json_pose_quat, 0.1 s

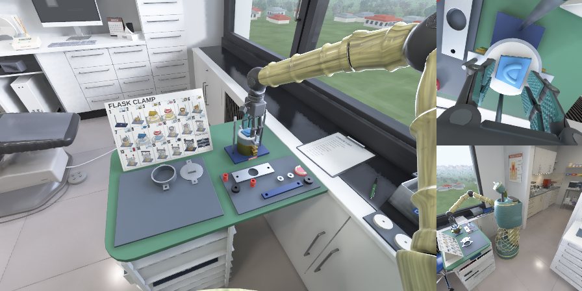R 854 -225 135, 0 0 -100, 95 31 0, 56. Base. Head -5 40. Camera 135 -8 657, 76 -7 -64, -9 -100 0
{"arm": {"position": [0.854, -0.225, 0.135], "rotation": [0.002, 0.588, 0.809, 0.000], "gripper": 0.056}, "base": [0.000, 0.000, 0.000], "head": [-0.091, 0.700]}

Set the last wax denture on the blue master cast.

{"arm": {"position": [0.854, -0.226, 0.162]}, "head": [-0.093, 0.700]}
